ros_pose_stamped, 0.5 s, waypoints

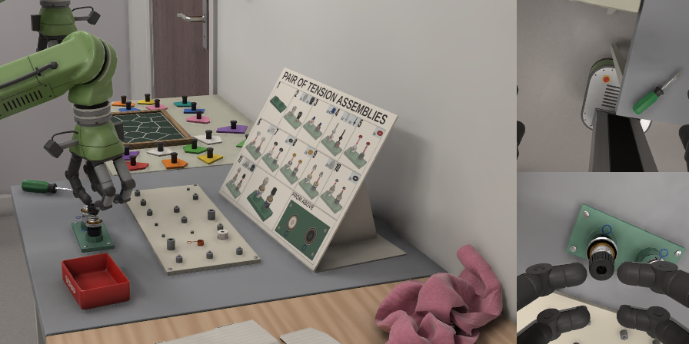R 403 -184 67, 6 4 -100, -46 89 0, 20, tips 19 -18 131, 18 18 131, -18 18 131, -18 -18 131. L 369 198 201, -1 0 -100, 20 -98 0, 126, tips 18 74 147, 18 -74 147, -18 -74 147, -18 74 147. Base. Camera 261 -1535 587, 28 90 -32, 96 -29 2
right_pose: {position: {x: 0.4035, y: -0.1844, z: 0.0673}, orientation: {x: -0.236, y: 0.971, z: 0.010, w: 0.033}}
right_gripper: {position: 0.0200}
right_thumb: {thumb_x: 0.0185, thumb_y: -0.0181, thumb_z: 0.1307}
right_index: {index_x: 0.0184, index_y: 0.0179, index_z: 0.1307}
right_middle: {middle_x: -0.0184, middle_y: 0.0178, middle_z: 0.1309}
right_ring: {ring_x: -0.0184, ring_y: -0.0180, ring_z: 0.1308}
left_pose: {position: {x: 0.3691, y: 0.1978, z: 0.2012}, orientation: {x: -0.995, y: -0.102, z: 0.002, w: 0.001}}
left_gripper: {position: 0.1261}
left_thumb: {thumb_x: 0.0184, thumb_y: 0.0740, thumb_z: 0.1466}
left_index: {index_x: 0.0184, index_y: -0.0741, index_z: 0.1465}
left_middle: {middle_x: -0.0184, middle_y: -0.0741, middle_z: 0.1465}
left_ring: {ring_x: -0.0184, ring_y: 0.0741, ring_z: 0.1465}
base: {forward: 0.0000, left: 0.0000, turn_left: 0.000}

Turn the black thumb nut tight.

right_pose: {position: {x: 0.3870, y: -0.1747, z: 0.0675}, orientation: {x: -0.706, y: 0.708, z: 0.027, w: 0.026}}
right_index: {index_x: 0.0184, index_y: 0.0178, index_z: 0.1308}
right_middle: {middle_x: -0.0184, middle_y: 0.0179, middle_z: 0.1308}
right_ring: {ring_x: -0.0184, ring_y: -0.0181, ring_z: 0.1307}
left_pose: {position: {x: 0.3692, y: 0.1978, z: 0.2011}, orientation: {x: -0.995, y: -0.102, z: 0.002, w: 0.001}}
base: {forward: -0.0001, left: -0.0001, turn_left: 0.000}
